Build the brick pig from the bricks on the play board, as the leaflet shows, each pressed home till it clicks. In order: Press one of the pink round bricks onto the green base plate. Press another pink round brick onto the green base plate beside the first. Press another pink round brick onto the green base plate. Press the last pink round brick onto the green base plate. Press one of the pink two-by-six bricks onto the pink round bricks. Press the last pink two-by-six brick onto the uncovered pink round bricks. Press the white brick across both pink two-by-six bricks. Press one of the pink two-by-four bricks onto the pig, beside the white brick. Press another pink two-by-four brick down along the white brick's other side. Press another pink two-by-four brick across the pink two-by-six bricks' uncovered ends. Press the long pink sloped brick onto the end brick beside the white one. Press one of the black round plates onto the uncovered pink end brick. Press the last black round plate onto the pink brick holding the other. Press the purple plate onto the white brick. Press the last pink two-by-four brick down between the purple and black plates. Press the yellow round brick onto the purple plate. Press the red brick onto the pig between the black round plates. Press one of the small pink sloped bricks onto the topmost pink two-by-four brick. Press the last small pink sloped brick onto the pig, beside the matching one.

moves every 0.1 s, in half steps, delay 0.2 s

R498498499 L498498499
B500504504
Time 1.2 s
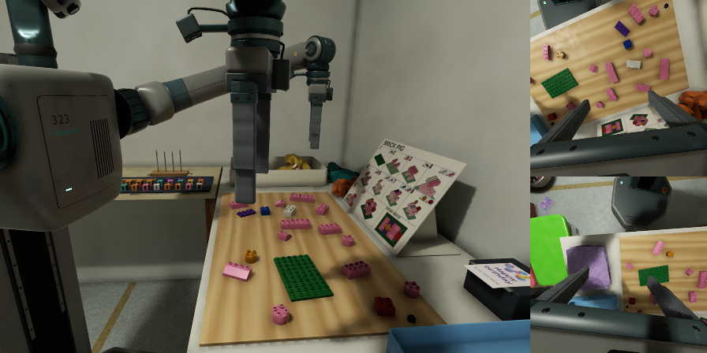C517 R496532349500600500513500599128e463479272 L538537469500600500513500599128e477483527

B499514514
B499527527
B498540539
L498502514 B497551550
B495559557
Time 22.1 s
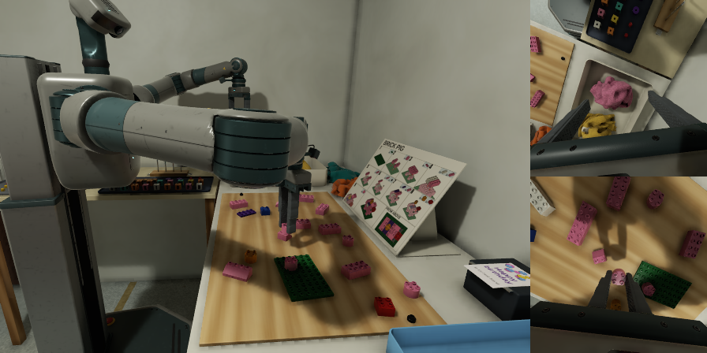C517 R519590423500600501540501408030e492517342 L470537607500600500442500581128e388491623

R529512417498528498500
R520512443498520498500
R513510464500512500500
R507506480500506500500
hold
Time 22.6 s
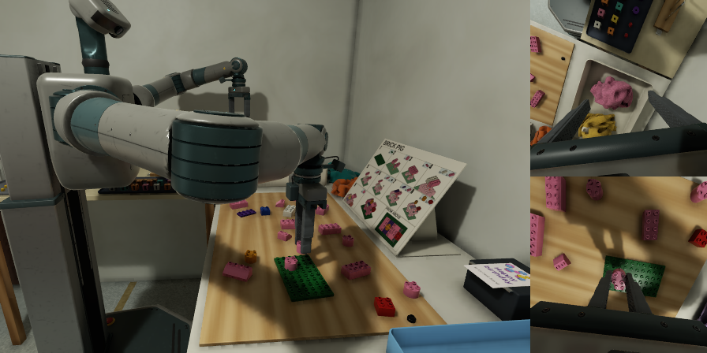C517 R526592407500600500521500402030e484518332 L470537607500600500442500581128e388491623

hold
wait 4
R496498502
hold
hold
hold
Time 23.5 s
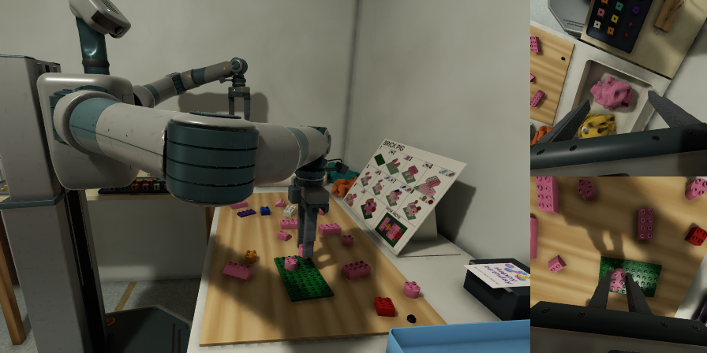C517 R526593406500600500520500402030e484518332 L470537607500600500442500581128e388491623

hold
R500510500
R500522500
R498540498
R498546496
R498536498
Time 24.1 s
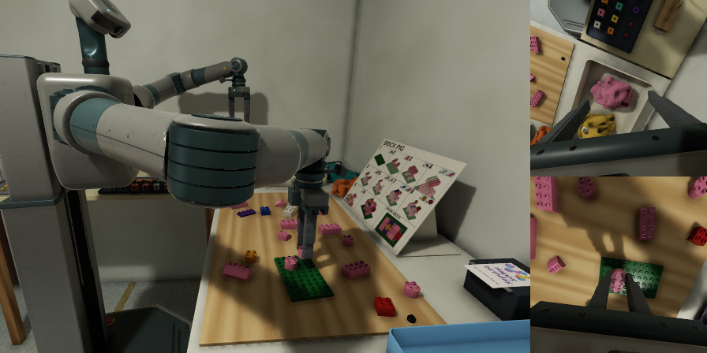C517 R526596406500600500520500402030e484519332 L470537607500600500442500581128e388491623

R496520500
R494506504
R494502502
R494498498
R496496494
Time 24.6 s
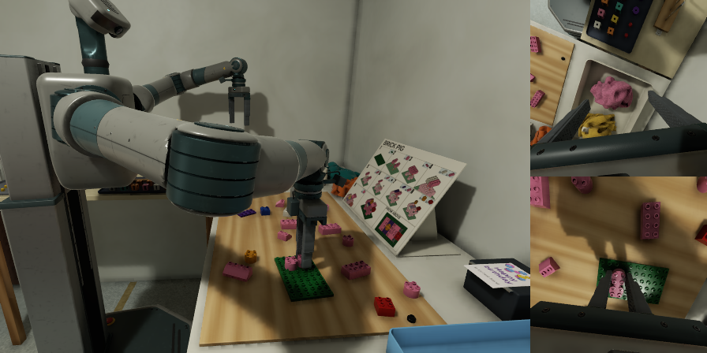C517 R526601406500600500520500402030e484521332 L470537607500600500442500581128e388491623

R498498496
R500500500
R500514502
R500526502
R500528502
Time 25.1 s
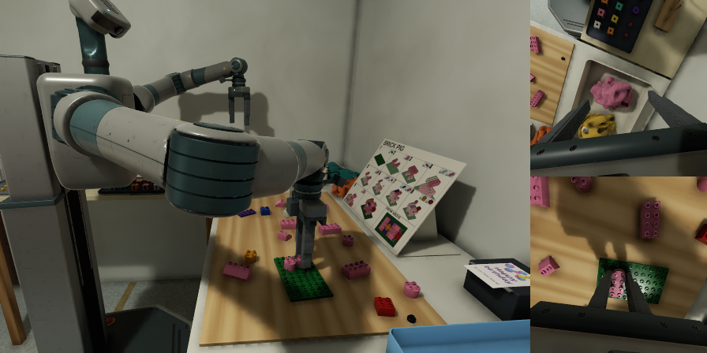C517 R525601406500600500520500402030e484522332 L470537607500600500442500581128e388491623

hold
R500512500
R500504500
R500502500
hold
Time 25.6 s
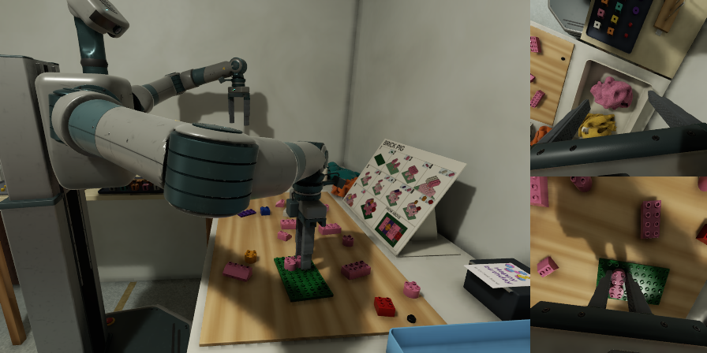C517 R525601406500600500520500402030e484522333 L470537607500600500442500581128e389491622

hold
hold
hold
hold
R500498502500498500510
hold
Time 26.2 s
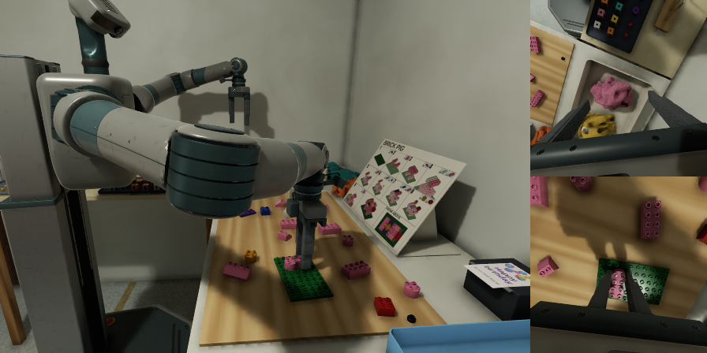C517 R525601406500600500520500402030e484522333 L470537607500600500442500581128e388491623

R500496500
R498492498
R498472498
R500454500
R510448510e510478510
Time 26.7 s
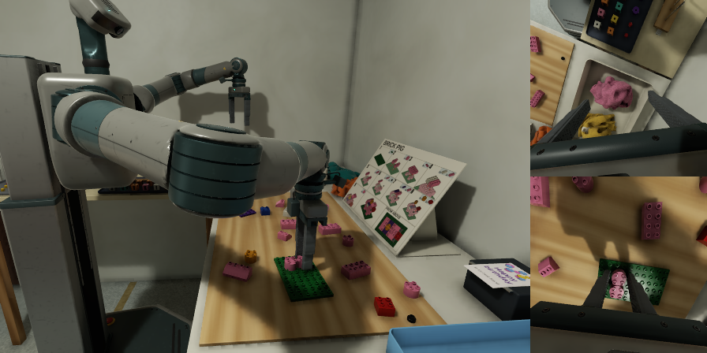C517 R526600406500600500521500402040e484522333 L470537607500600500442500581128e388491623

R525456521500500500510e523480525
R549470540e540484547
R570482556
R586490569
R597496577
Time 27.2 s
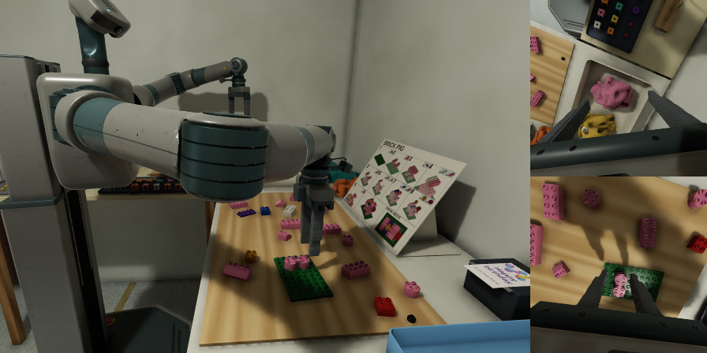C517 R532592411500600500521500402050e489518339 L470537607500600500442500581128e388491623

R601502581500502498500
R601506581
R593508575
R582508565
R562508550
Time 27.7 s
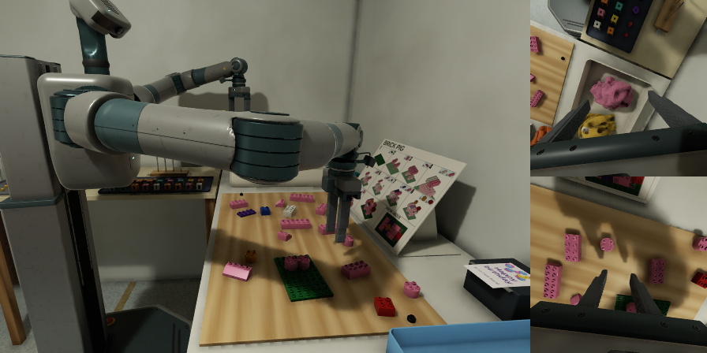C517 R553593428499600500520500402050e502519360 L470537607500600500442500581128e388491622

R543508533
R523506517
hold
hold
hold
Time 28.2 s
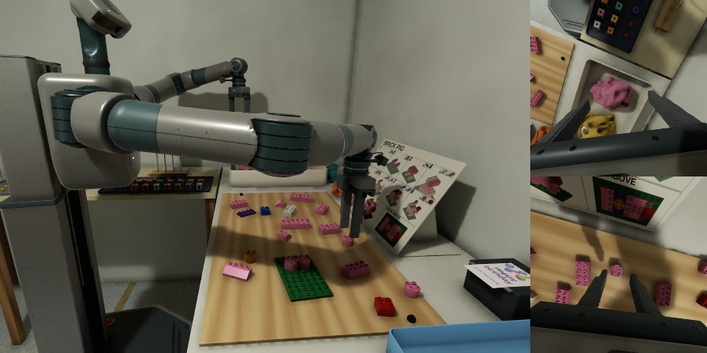C517 R562594435499600500520500402050e506520371 L470537608500600500442500581128e388491623

hold
hold
hold
R500498496
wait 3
R498516504500504500500
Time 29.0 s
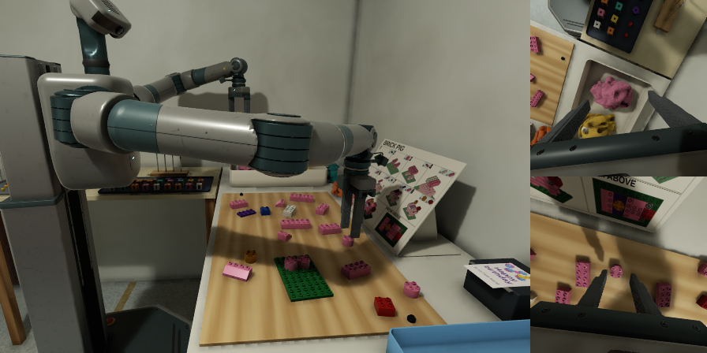C517 R562594435500600500520500402050e506520371 L470537608500600500442500581128e388491623

R498534508500510500500
R498546508
R500544504
R498532502
R498516500500500500468
hold
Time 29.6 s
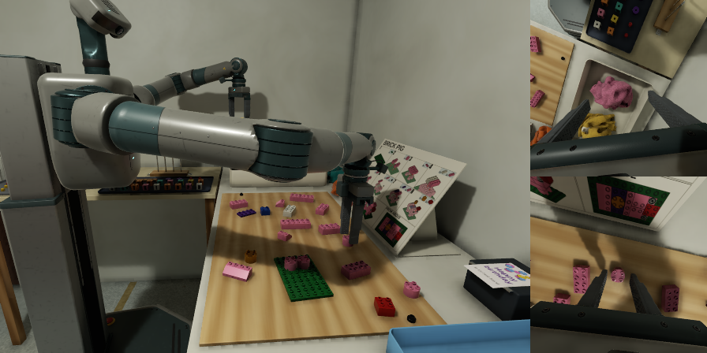C517 R562602436500600500516500401050e506524373 L470537608500600500442500581128e388491623

hold
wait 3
R498486498
R496470496
R487456484
R473448469e489470460
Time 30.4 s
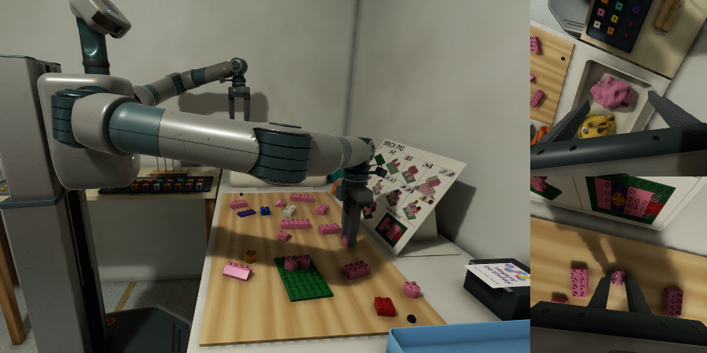C517 R562602436500600499516500401030e506524373 L470537608500600500442500581128e388491623

R452448446e476468429
R433450422502498500500
R419460405
R408472395
R404484389500498502500
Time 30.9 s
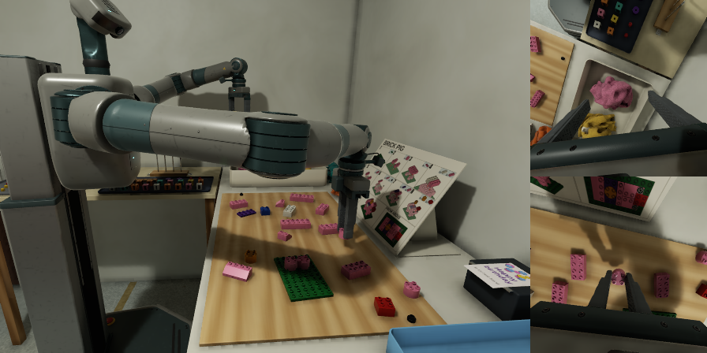C517 R554592427501600500516500401030e500518357 L470537608500600500442500581128e388491623

R402494387
R400502387500496502500
R402506389
R409510399500496502500
R421512411e426496426
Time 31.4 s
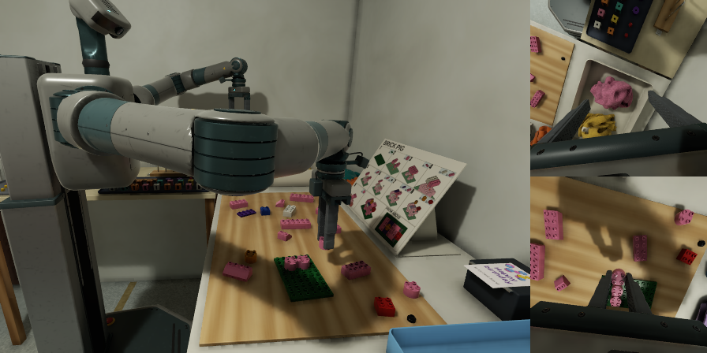C517 R535590405501600500518500402030e484518332 L470537607500600500442500581128e388491622

R440514432
R458512453
R475508475
R488504486
hold
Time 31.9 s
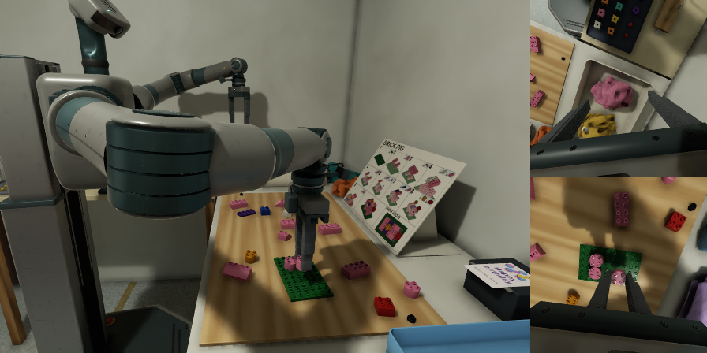C517 R522593389500600501519500402030e471517320 L470537607500600500442500581128e388491622

hold
R498498500
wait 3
R498498502
hold
hold
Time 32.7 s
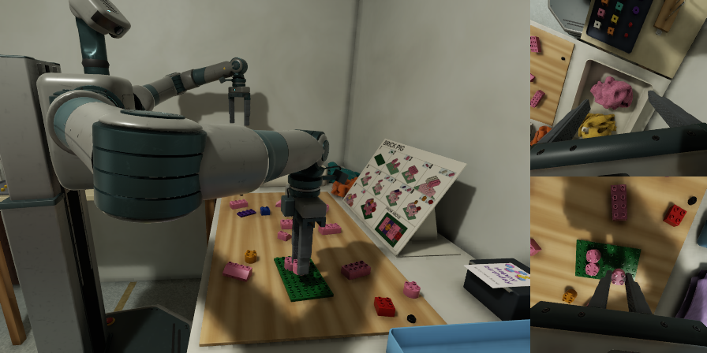C517 R521593388500600500519500402030e471517320 L470537607500600500442500581128e388491622

hold
R500516500
R500532500
R500544498
R500540498
R498528498
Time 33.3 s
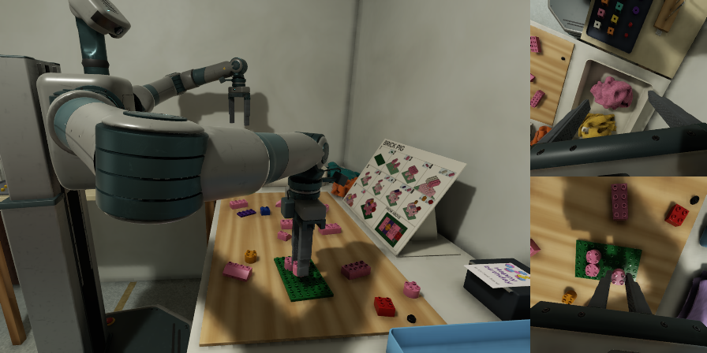C517 R521596389500600500519500402030e471519320 L470537607500600500442500581128e388491622

R496514502
R494504504
R492502504
R494500498
R496498496
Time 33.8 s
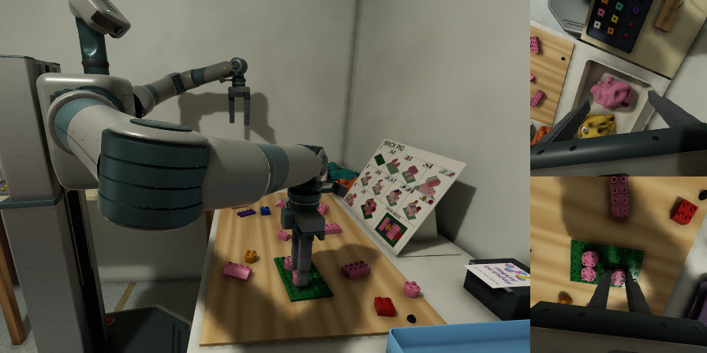C517 R521600389500600500519500402030e471520320 L470537607500600500442500581128e388491622

R498498496
R500500500
R502514502
R500526502
R500528502
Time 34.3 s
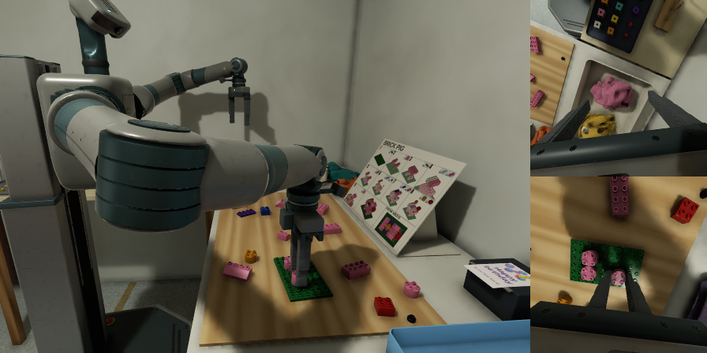C517 R520600389500600500519500402030e471520320 L470537607500600500442500581128e388491622

R500520500
R500512500
R500502500
R500500500
hold
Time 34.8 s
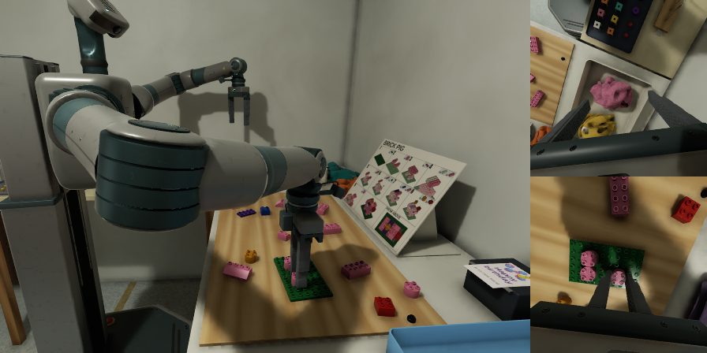C517 R520601389500600500519500402030e471521320 L470537607500600500442501581128e389491622

hold
hold
hold
R500500502500500500510
R500498502
hold
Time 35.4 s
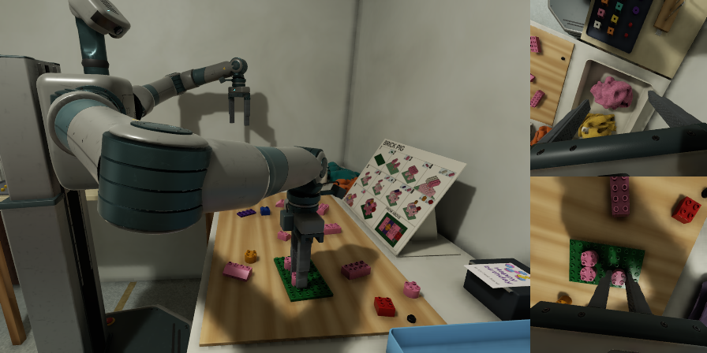C517 R521601389500600500519500402030e471521320 L470537607500600500442500581128e388491622

R498492500
R498472498
R502450498
R516444497
R536452497500502500510
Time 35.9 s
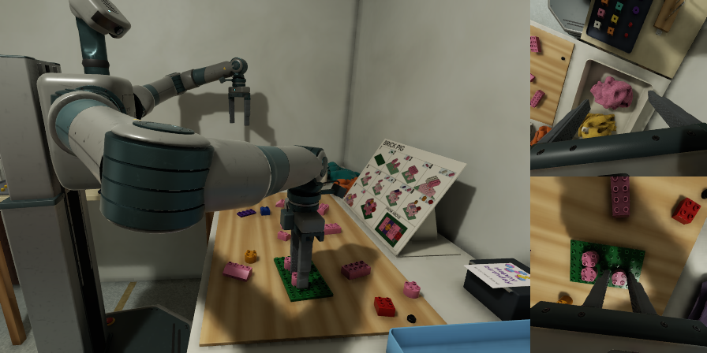C517 R521599389500600500519500402040e471520320 L470537607500600500442500581128e388491623

R568466494500504500500e531484525
R594478491500506500500
R618486486500508500500
R630494486500510500500
R636500486500510498500
